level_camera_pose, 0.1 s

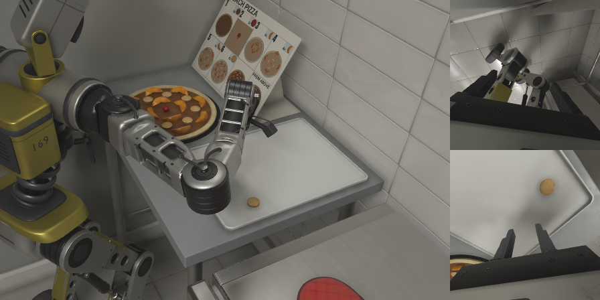R 54 789 955, -3 100 1, -14 0 -99, 43. L -450 1040 1236, 17 97 -17, 98 -16 8, 110. Base. Camera 1722, 3 62 79, 100 -4 0
R513697489497600501486500401043 L387760559517597483598484508110 B500500500

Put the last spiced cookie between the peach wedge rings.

R522698477499600500493500400043
